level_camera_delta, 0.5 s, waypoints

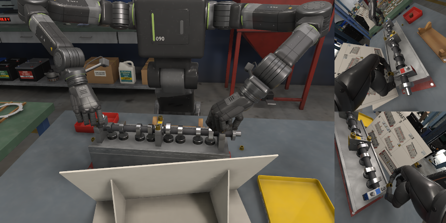R -237 419 638, 0 100 0, 54 1 -84, 2, tips 18 34 106, 21 57 108, 7 45 62, -10 43 55, -22 42 51. L 153 420 590, 0 100 0, 100 0 5, 3, tips 18 -33 107, 19 -57 108, 6 -45 63, -10 -43 56, -22 -42 51. Base. Camera 582, -1 50 86, 100 2 0

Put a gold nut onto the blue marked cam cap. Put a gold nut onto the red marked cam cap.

R498501504500597501498t501506497i500491495m500500500r500500500l500500500 L497500502500598500497t500493496i501509496m500500500r500501500l500500500 B500500500
